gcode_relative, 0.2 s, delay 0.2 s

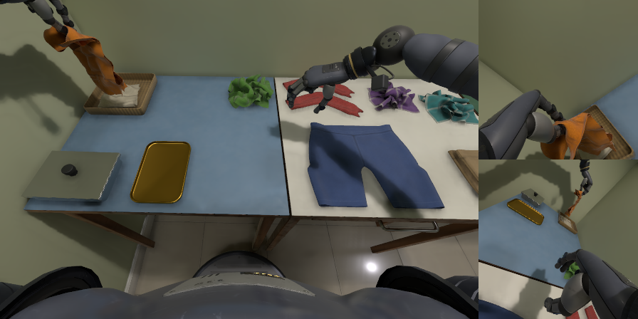R 559 -191 122, 4 13 -99, 26 96 14, 60, tips 15 9 124, 24 84 125, 7 84 126, -10 40 66, -21 39 59. L 671 435 277, 26 -1 -97, -97 3 -26, 0, tips 13 -35 125, 21 -48 125, 8 -50 126, -10 -43 56, -22 -42 51. Base. Head 0 57. Camera 120 0 516, 54 0 -84, 0 -100 0

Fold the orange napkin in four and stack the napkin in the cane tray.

T2 G91 G1 X1.3 Y4.3 Z-0.1 A-0.1 B0.0 C0.9 S0.0
